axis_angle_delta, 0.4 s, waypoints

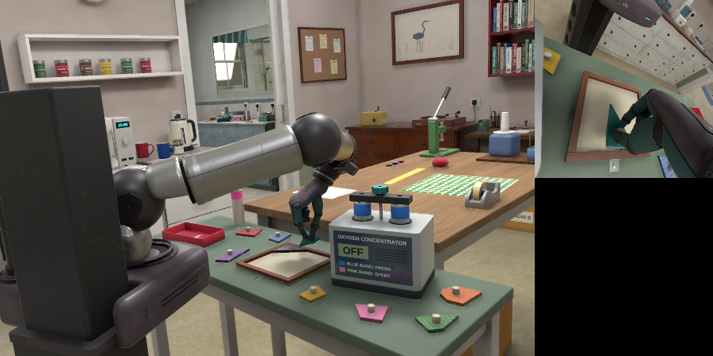R 496 -172 75, 1 0 -100, -68 73 0, 0, tips 15 37 124, 16 57 126, 6 44 66, -10 41 59, -21 40 54. Camera -578 -569 451, 89 41 -19, 41 -91 -8

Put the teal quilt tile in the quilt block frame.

position: -1.5 -2.5 -2.1; rotation: -0.04 0.08 1.00 8.3; thumb: 0.0 0.5 -0.1; index: 0.1 -0.4 -0.2; middle: 0.0 0.0 0.0; ring: 0.0 -0.1 0.0; little: 0.0 0.0 0.0
